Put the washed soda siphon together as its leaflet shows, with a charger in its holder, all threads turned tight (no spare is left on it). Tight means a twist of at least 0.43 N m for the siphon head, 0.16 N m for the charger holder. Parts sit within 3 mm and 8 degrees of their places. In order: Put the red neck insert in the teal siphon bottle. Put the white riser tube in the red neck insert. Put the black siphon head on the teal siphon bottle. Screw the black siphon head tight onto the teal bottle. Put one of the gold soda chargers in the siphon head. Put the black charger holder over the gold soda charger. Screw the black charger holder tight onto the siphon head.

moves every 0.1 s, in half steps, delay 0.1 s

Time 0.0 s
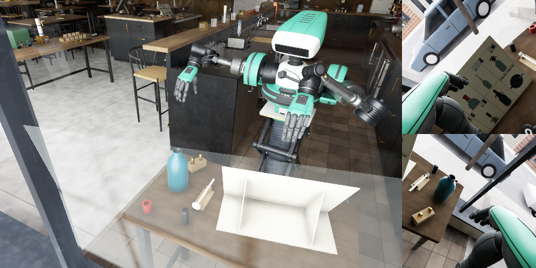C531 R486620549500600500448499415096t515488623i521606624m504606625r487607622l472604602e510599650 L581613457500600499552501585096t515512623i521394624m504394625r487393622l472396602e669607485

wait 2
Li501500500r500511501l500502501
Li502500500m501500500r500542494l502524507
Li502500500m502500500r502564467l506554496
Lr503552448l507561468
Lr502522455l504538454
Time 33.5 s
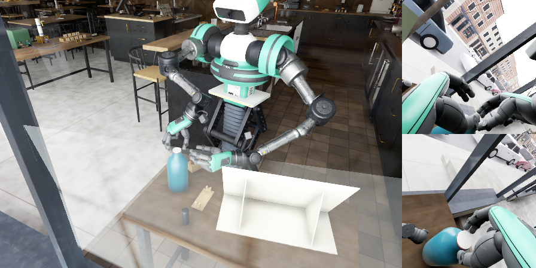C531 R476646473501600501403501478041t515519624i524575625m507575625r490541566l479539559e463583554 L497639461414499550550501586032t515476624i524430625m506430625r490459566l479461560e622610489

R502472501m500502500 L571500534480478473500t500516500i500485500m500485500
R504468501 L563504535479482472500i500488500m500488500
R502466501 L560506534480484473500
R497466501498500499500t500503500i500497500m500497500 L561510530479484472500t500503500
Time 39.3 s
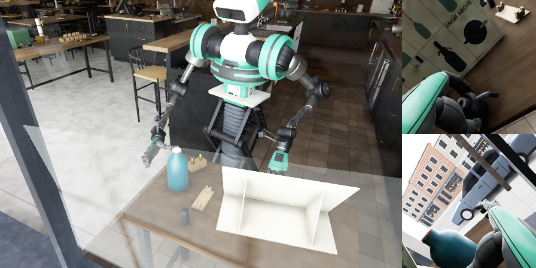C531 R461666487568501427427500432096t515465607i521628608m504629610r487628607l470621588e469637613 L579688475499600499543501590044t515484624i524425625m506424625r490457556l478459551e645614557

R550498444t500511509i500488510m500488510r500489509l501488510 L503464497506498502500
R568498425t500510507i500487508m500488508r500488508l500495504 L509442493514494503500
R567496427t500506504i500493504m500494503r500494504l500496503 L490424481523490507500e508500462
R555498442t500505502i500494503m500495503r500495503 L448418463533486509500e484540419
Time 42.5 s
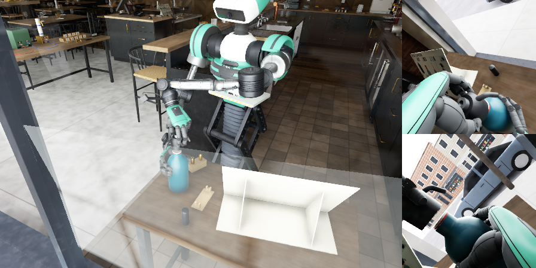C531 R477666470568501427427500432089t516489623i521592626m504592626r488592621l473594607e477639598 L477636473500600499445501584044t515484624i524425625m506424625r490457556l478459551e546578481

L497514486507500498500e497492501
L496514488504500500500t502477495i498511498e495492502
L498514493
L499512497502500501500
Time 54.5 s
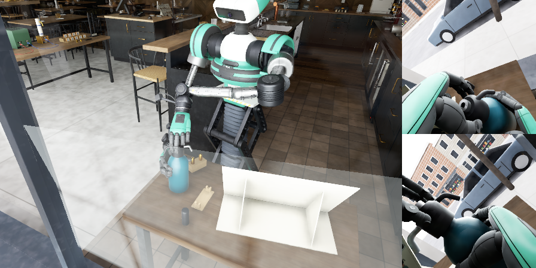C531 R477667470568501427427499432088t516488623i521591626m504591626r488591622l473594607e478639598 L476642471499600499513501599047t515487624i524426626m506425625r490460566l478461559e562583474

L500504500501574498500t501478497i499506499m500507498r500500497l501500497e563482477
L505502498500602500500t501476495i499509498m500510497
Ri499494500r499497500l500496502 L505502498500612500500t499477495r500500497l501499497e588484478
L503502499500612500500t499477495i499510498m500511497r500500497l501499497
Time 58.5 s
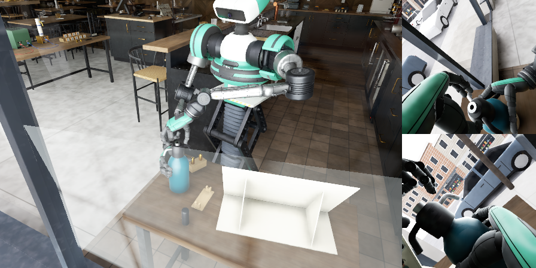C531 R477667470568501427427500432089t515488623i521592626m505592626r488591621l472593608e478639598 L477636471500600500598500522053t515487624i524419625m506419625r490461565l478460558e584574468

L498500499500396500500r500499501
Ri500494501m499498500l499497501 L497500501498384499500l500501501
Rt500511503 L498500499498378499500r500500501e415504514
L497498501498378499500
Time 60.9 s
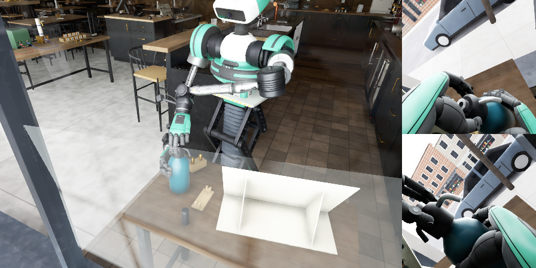C531 R477667470568501427427499432089t515488623i521591626m504592625r487591622l472592608e478639598 L476643471500600499538501592042t517482624i523427625m506424625r490460559l479461553e566573471

L503506499502618501500
L501506496500612500500t500468491m500516496r500499499l500499499
L501506496499600502500e545482494
L500506496499588502500
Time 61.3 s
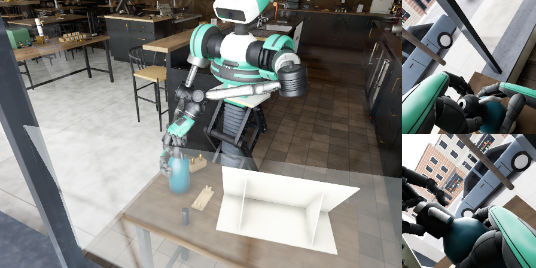C531 R477667470568501427427500432088t516489623i520591626m504592625r487591622l472592608e478639598 L477643472500600500591500541042t517483624i523427625m506424625r490459557l479460552e580570468

Rt501511503l500499500 L500506496499580502500t499468491i499513497r500499499l500499499
L500506494501576503500
L498506493501574503500
L498506495499578502500r500498499l500499500e489562502
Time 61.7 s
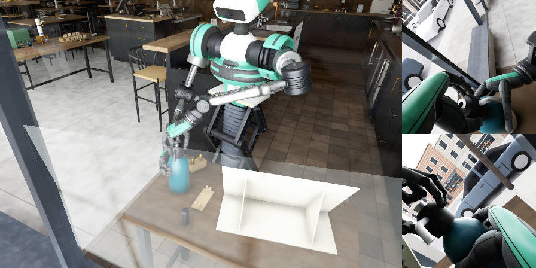C531 R477667470568501427427500432089t517489624i520592626m504593625r487592622l472593608e478639598 L477643471500600500600500490042t517483624i524427625m506424625r490458556l478459551e581571468

Rt498511503i500492501m500498501 L497506497499588502500e476584508
L499506497501592503500
L499506497503584503500
L499506497502572501500
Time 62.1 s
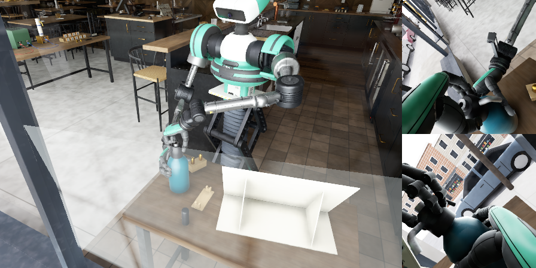C531 R476667470568501427427500432088t517490624i521593626m504593626r487592622l472593608e478639598 L477643471499600500578500437042t517482624i524427625m506424625r490457556l478458551e574583470

L498506499500564500500
Rt496510502i500491501m500497500 L498506499500562500500t497468491
L498506499499562502500
L496506499500558500500
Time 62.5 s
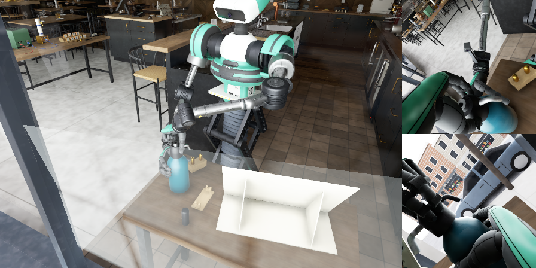C531 R476667470568501426426500432087t517491624i521593626m504593626r487592622l472592608e478639598 L477643471499600500545500411042t517482624i524427625m506424625r490457556l478458551e562585474

L496506499500538500500
hold
hold
hold
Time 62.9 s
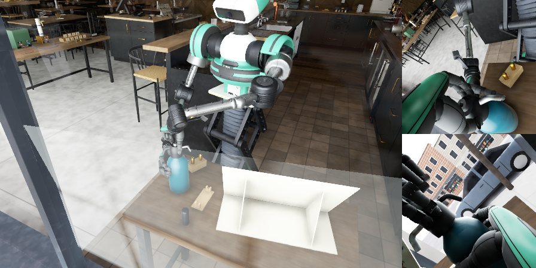C531 R476667470568501426426500432086t516492624i521593626m504593626r487592622l472592608e478639598 L477643471500600500530500405042t518482624i524426625m506424625r490457556l478458551e557585476

L499508497499532502500t494468491
L496508499499558502500
L496506500500552500500
L495506502
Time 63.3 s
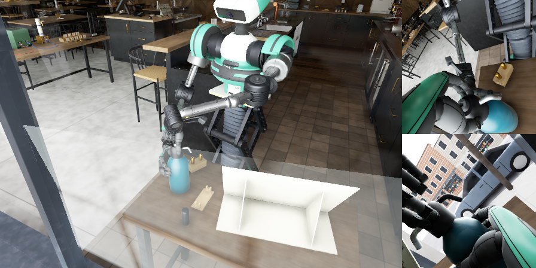C531 R476667470567501426426500433085t514493624i521593626m504593626r487592622l472591609e478639598 L477643471499600500505500400042t520482624i524426625m506424625r490457556l478458551e547585481

hold
Lt491469490
hold
L497506501501510503500t490469490
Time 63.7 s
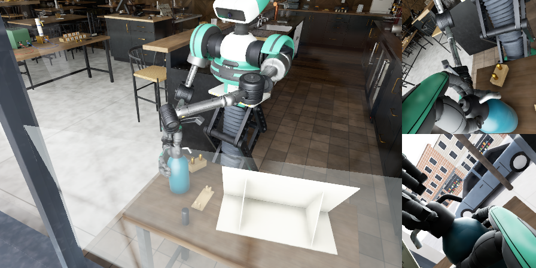C531 R476667470567501426426500433085t514493624i521593626m504593626r487592622l473591609e478639598 L477643470500600500503500400042t520482624i524426625m506424625r490457556l478458551e546585482

Rt501507502i500490501l500502499 L495506502499524502500
L495506502500528500500t489469491
L495506502500520500500
Lt488469490
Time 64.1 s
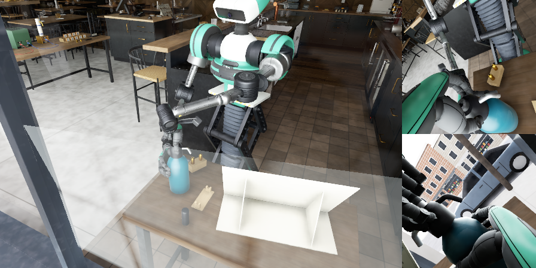C531 R476667470567501426426500433087t515492624i521594626m504594626r488592622l473591609e478639598 L476643470500600500491500400042t520482624i523426625m505424625r490457556l478458551e541584486

hold
Lt487469490i499514497m501516495
L499506504502506501500
L497508503502518501500t486469490
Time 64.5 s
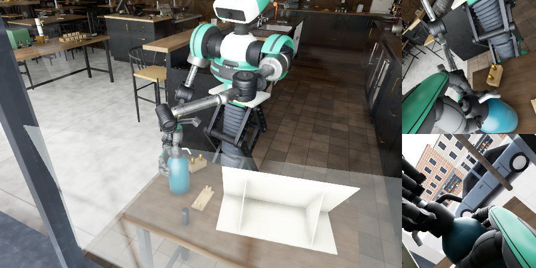C531 R476667470567501426426500433087t515492624i521594626m504594626r488593622l473591609e478639598 L477643470500600500491500400042t520481624i524426625m505424625r490457556l478458551e540584486

L497506503499528502500
L496506505499524502500
Rt501508502m500495500l498502499 L498506506
hold
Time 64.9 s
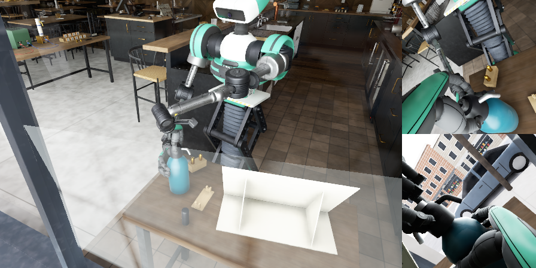C531 R475667470567501426426500433087t515493625i521594626m504594626r487593622l473591609e478639598 L476643470500600500480500402042t520481624i524426625m505424625r490457556l478458551e534583493

hold
hold
L499508504502494501500t495485497i500507499m501508498
L498506506502484501500t501500500i500501500m500501500
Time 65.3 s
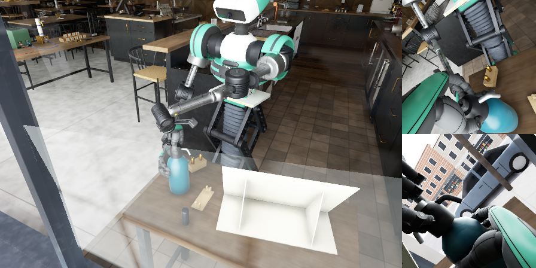C531 R476667470567502426426500433087t515493625i521594626m504594626r487593622l472591609e478639598 L476643470500600500482500402042t520482624i524426625m505424625r490457556l478458551e535583491

Lt500501500i500499500m500499500
L499504502501496503500t499501500i499499500m499499500
L499496504t497501500i499498500m500498500
L499482504t498501500i499498500m500497500
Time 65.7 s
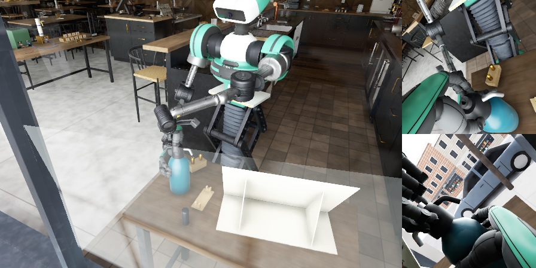C531 R477667470568501427427500432087t515492624i521593626m504593626r487592622l472591609e478639598 L476643470500600500488500401048t521485624i524422625m505422625r490457556l478458551e540584487

L499462504t496507500i499492500m500492500r500502504l501502502e509478488
L499444502t495507500i500492500m501494500l500501503
Rt503509502i499492500m500497500r500496500 L502438501t495505500i500495500r500502507l501502505
L502440501t497495500i500504500m501504500r500501507l501501507
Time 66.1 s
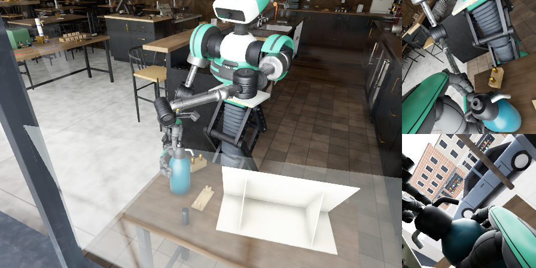C531 R477667470568501427427500432086t514491624i521592626m504592626r487592622l472591609e478639598 L476634471499600500488500401062t516492624i524415625m506416625r490459560l478460554e542579485

L505430504500494500500t499487500i500511500m500510500
Rt504509503r500496500 L508420512500488500500t500487500i500512500m500512500
L521436534500482500500t500489500i500511500m500511500l500500501e568478453
L536464557501480498500t500494499i500503500m500503499l500500499e588494450
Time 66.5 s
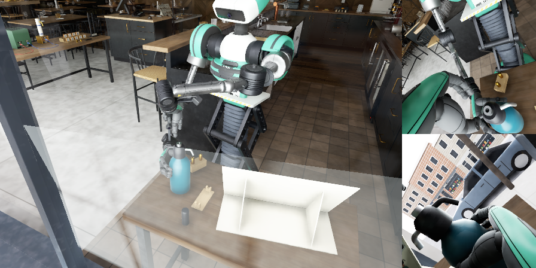C531 R477667470568501427427500432087t514490624i521591626m504592626r487591622l472590609e478639598 L478620473499600500494500400037t515479624i524427625m506428626r490460566l479461560e549574479

L550496571501476498500t500501500i500502500m500502500l500501500e601508451
L554536581502472501500t500501500i500501500m500501500e606526460
L557578586502468501500t501490498i499507499m500507498r500500499l500500499e604540470
L555604586504464500500t500498500i500502500m500501500r500500501l500499500e595548481
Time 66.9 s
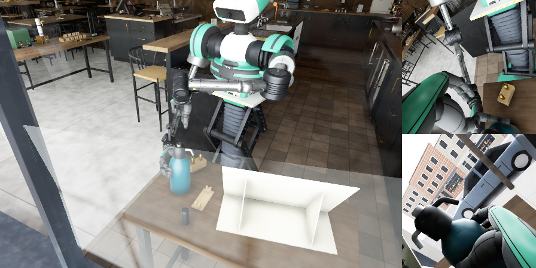C531 R477667470568501427427500432086t515490624i520591626m504592626r487591622l472590609e478639598 L488626489499600499513499401031t515476624i523431625m506431625r490460565l479461559e570578470

L551614580504464500500t500493499i500503499m500503499r499500500l500499499e583548491
L546620574502464501500t499504501i501498500m500498501r500500501l500500501e572546498
L542626568502468501500e559546504
L539630560502470501500i500498501m500498501e546548507
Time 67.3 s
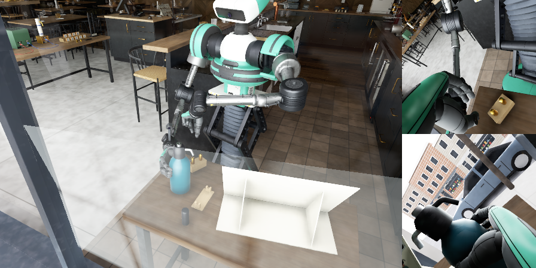C531 R477667470568501427427500432086t515490624i520591626m504592626r487591622l472590609e478639598 L497649503500600500536500407028t515474624i524432625m506432625r490460566l479461560e584587470

L532624549502476501500e532546510
L521602534499484502500e515538510
L512570520
L505536508
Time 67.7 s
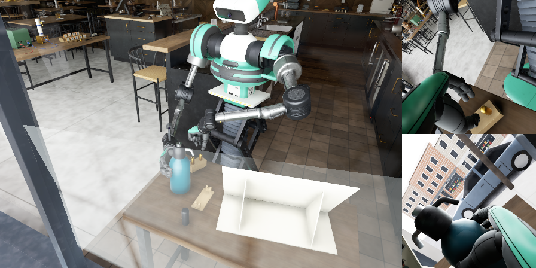C531 R477667470568501427427500432086t515490624i520591626m504592626r487591622l472590609e478639598 L501669511499600500547501412030t515476624i524431625m506431625r490460566l479461560e588595472

hold
Rt502510503i500494501m500499500r500497500l501500500
hold
L500500500
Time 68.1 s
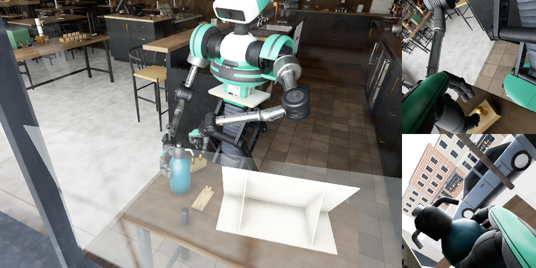C531 R477667470568501427427500432087t515490624i520592626m504593626r487591622l473590609e478639598 L502671511499600500547501412030t515476624i524431625m506431625r490460566l479461560e588595472

L498512499
Ri500492500m500497500l499500500 L499528497
L499542497
L500546500
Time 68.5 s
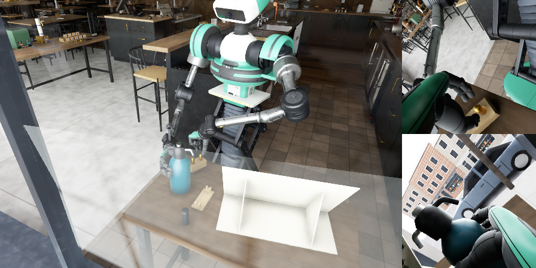C531 R477667470568501427427500432086t515491624i521592626m504592626r487591622l473590609e478639598 L501675511499600500547501412030t515476624i524431625m506431625r490460566l479461560e587598473

L500542500
L500532500t500499500i500501500m500501500
L500518500t500495500i500505500m500505500
Li500505500
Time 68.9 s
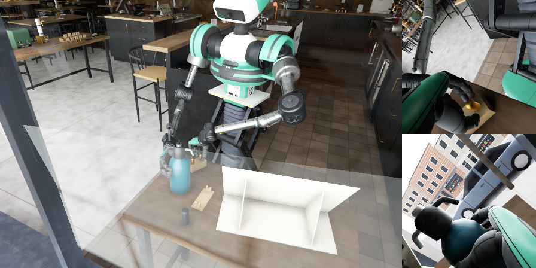C531 R477667470568501427427500432086t515491624i521592626m504592626r487591622l472590609e478639598 L501682510499600500547501412027t515474624i524432626m506432625r490460566l479461560e585601474

Lt500496500i500505500m500505500
Lt500496500i500505500m500505500
Li500505500m500505500
Lt500497500i500506500m500505500
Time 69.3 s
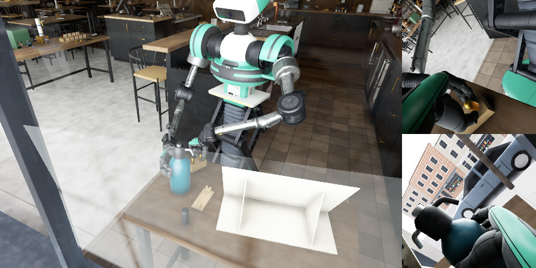C531 R477667470568501427427500432086t515491624i521592626m504592626r487591622l472590609e478639598 L501682510499600500547501412015t515469624i524439626m506439625r490460566l479461560e585601474

Lt500496500i500506500m500505500
Lt500501500i500502500m500506500
Lt500497499i500502499m500502499
Lt501491497i499504498m500503497r500500498l500500498
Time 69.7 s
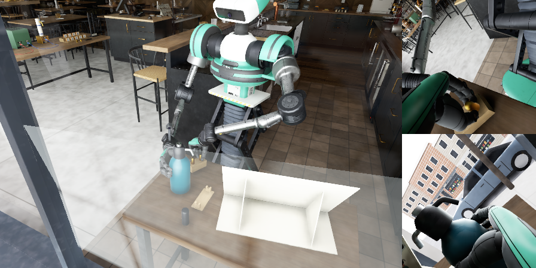C531 R477667470568501427427500432086t515491624i521592626m504592626r487591622l472590609e478639598 L501682510499600500547501412013t515470625i524442626m506443626r490460566l479461560e585601474

Rt501510502r501496500l498501500 Lt501488496i499504498r500500497l501500497
Lt501490497
Lt501491498i499505499m500504499r500500497l501499497
Rl501500500 Li499506498m499505498r500500497
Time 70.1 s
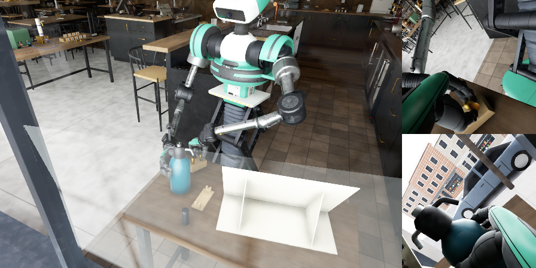C531 R477667470568501427427500432085t515491624i521591626m504592626r488591622l471591609e478639598 L501682510499600500547501412011t515467624i524441626m507441625r490460563l479461557e585601474

Ll500500498
Lt501491498r500500497l500500498
Lt501490497l500500498
L499496502t501489497r499500497l500499498
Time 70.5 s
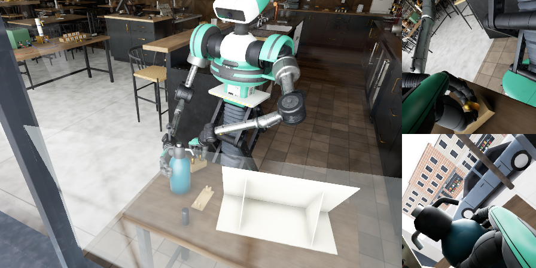C531 R477667470568501427427500432085t515491624i521591626m504592626r488591622l472591609e478639598 L501682510499600500547501412011t515468624i524442625m506442625r491460560l479460554e585601474

L499488502l500499498
L500476500i499506498r500499498
L500462500l500499498
L500454500t501489497m500505498e506474490
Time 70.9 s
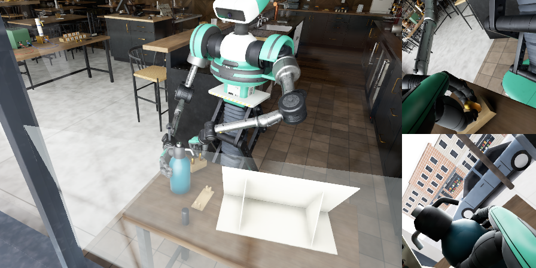C531 R477667470568501427427500432085t515491624i521591626m504592626r488591622l472591609e478639598 L501678511499600500547501412010t515467624i524442625m506442625r490459557l478459552e586599473

L500448500i498507498r499499499
L500444500501494498500t501488497
L499432497501480498500r499499499
L495414492501464498500t501488496r500498499
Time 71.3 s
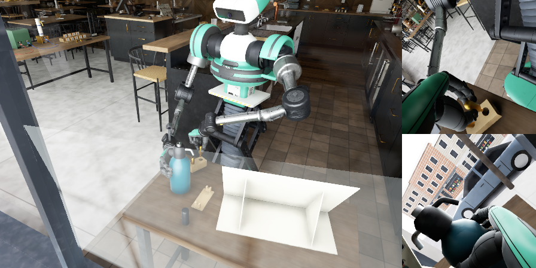C531 R477667470568501427427500432085t515491624i521591626m504592626r488591622l472591609e478639598 L501667510499600500552500415010t515467624i524442626m506442625r490458556l478458551e589594471

L488390482499444497500
L479376470499428497500e537432489
L471374459499418497500
L465382448501414498500
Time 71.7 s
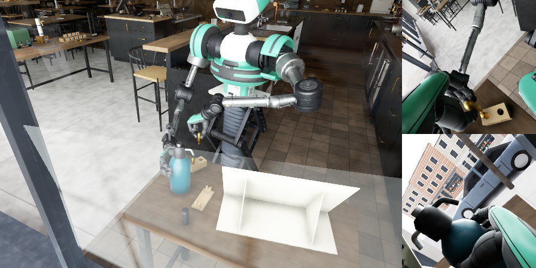C531 R477667470568501427427500432085t515491624i521591626m504592626r488591622l472591609e478639598 L498644505501600499584499446010t515467624i524442626m506442625r490457556l478458551e596582469

L456392436501412498500
L449400427499410497500
L442412417500412496500
L437426409500416496500e441460496
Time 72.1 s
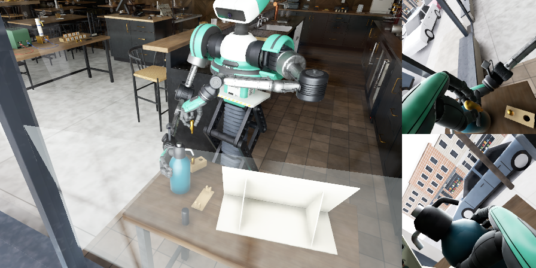C531 R477667470568501427427500432085t515491624i521591626m504592626r488591622l472591609e478639598 L489624491502600501600498503010t515467624i524442626m506442625r490457556l478458551e594574468

Rt503509503m500499500r499497500 L430448398499422497500
L433476401498436499500
L453514428498460499500
L475536460498482499500
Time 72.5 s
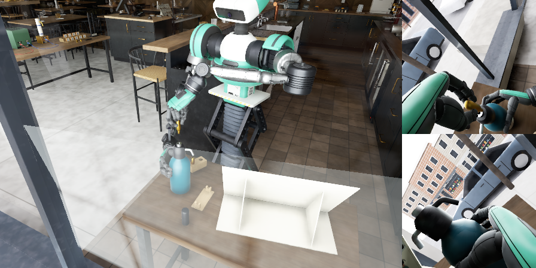C531 R477667470568501427427500432086t516491624i521591626m504592626r487591622l472591609e478639598 L476618472503600502589497545010t515467624i524442626m506442625r490457556l478458551e582570468

L492532486
hold
hold
hold
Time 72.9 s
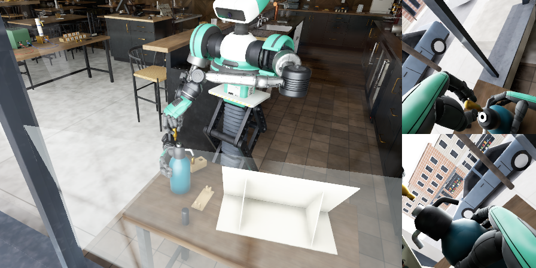C531 R477667470568501427427500432086t516491624i521592626m504592626r487591622l472591609e478639598 L475622471503600501588497547010t515467624i524442626m506442625r490457556l478458551e580572468

L507486498499500502500
L517478496498500506500
L521492495497500507500
Rt501509502r501497500 L520518497
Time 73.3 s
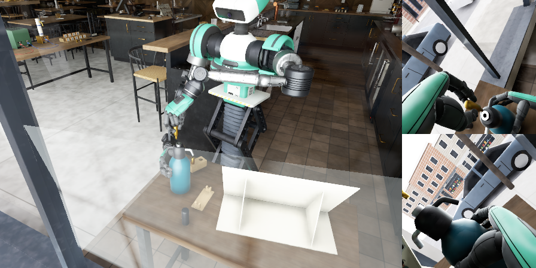C531 R477667470568501427427500432086t516491624i521592626m504592626r487591622l472591609e478639598 L477619470500600500588500547010t515467624i524442626m506442625r490457556l478458551e584571468

L513524501501500503500
hold
hold
hold
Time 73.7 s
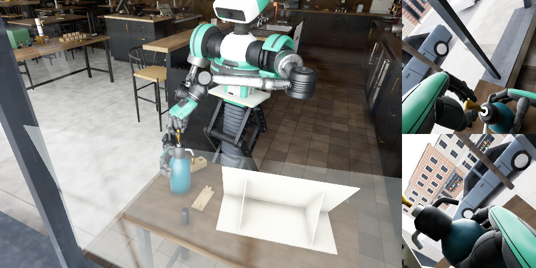C531 R477667470568501427427500432086t515491624i521591626m504592626r487591622l472591609e478639598 L479623470499600501588501547010t515467624i524442626m506442625r490457556l478458551e586573468

Li498508497
hold
L501504503
L501508503
L501512503
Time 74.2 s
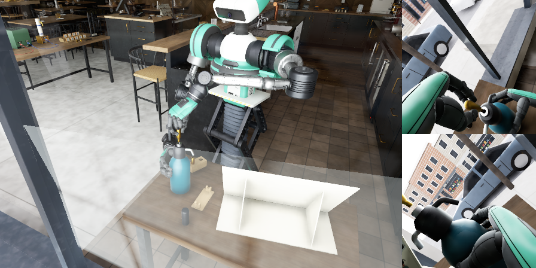C531 R477667470568501427427500432086t515491624i521591626m504592626r487591622l472591609e478639598 L479623470499600501588501547010t515467624i523442626m506442625r490457556l478458551e586573468

L500512500
L500514500
L500510500e500500500
L500506500e500496500
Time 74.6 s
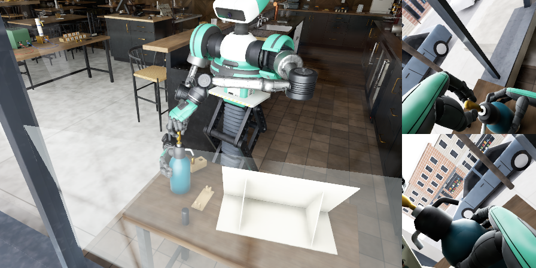C531 R477667470568501427427500432086t515491624i521591626m504592626r487591622l472591609e478639598 L479626470499600501588501547010t515467624i523442626m506442625r490457556l478458551e586574468

hold
hold
hold
L502504501i499508497m500504499
L502508501t501491498i499506498m500503499
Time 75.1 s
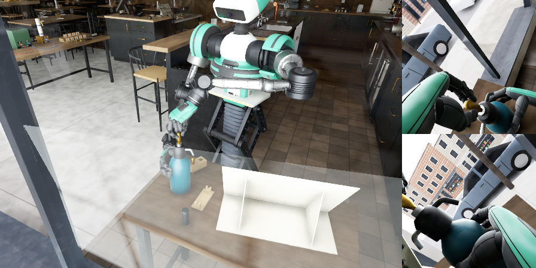C531 R477667470568501427427500432086t515491624i521591626m504592626r487591622l472591609e478639598 L479626470499600501588501547010t515467624i523442626m506442625r490457556l478458551e586574468

Lt500497499i500502499m500501499
L500500500t500501500i500499500m500500499
Lt500501500i500498500m500499500
L500496500t500502500i499498500m500498500
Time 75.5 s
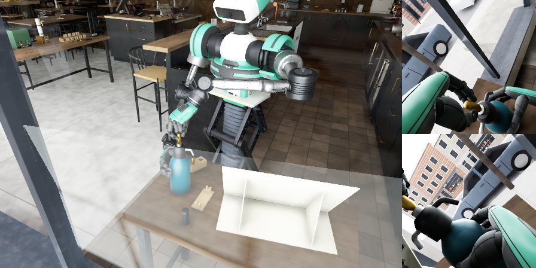C531 R477667470568501427427500432086t515491624i521591626m504592626r487591622l472591609e478639598 L479627470499600501588501547013t514469624i524441626m506441625r490457556l478458551e586574468

Lt500502500i499498500m500497500
L499494502t500506500i500493500m500493500r500501501l500501501
L499488502t501507500i500491500m500491500r500501502
L499478502t501504500r500502506l500501504
